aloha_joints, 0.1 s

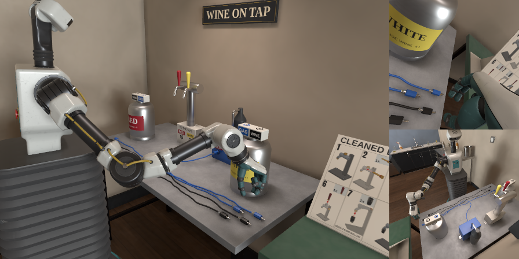R joints 34 46 79 38 -78 -4, 536 -561 867, -8 -9 -99, 99 -13 -7, 31, tips 15 24 124, 24 70 125, 6 70 125, -10 40 66, -21 39 60. Torso joints 282. Base. Camera -57 -1172 1363, 50 81 -32, 85 -52 1
[0.593, 0.794, 1.374, 0.660, -1.353, -0.065, 0.32, 0.015, 0.024, 0.124, 0.024, 0.070, 0.125, 0.006, 0.070, 0.125, -0.010, 0.040, 0.066, -0.021, 0.039, 0.060, 0.282, 0.000, 0.000, 0.000]

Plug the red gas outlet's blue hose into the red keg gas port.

[0.663, 0.767, 1.188, 0.788, -1.209, -0.355, 0.32, 0.015, 0.024, 0.124, 0.024, 0.070, 0.125, 0.007, 0.070, 0.125, -0.010, 0.040, 0.066, -0.021, 0.039, 0.059, 0.282, 0.000, 0.000, 0.000]
